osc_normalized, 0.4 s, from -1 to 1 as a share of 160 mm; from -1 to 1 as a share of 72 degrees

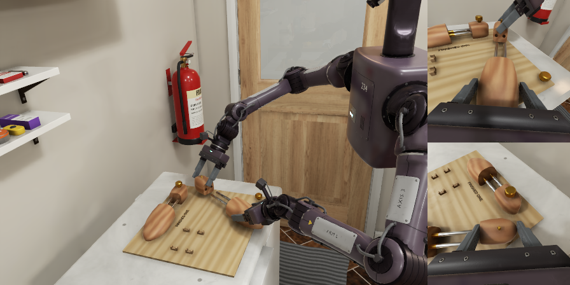R 601 -228 69, 50 43 -75, 65 -76 -1, 72. L 451 -62 34, 57 -65 -50, -75 -66 0, 84. Base. Camera 483 934 752, 5 -91 -42, -100 -3 -7

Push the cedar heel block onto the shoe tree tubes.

[-0.035, 0.003, -0.073, -0.001, -0.005, 0.010, -0.14, 0.000, -0.002, 0.000, 0.000, 0.000, 0.000, -0.35, 0.000, 0.000, 0.000]
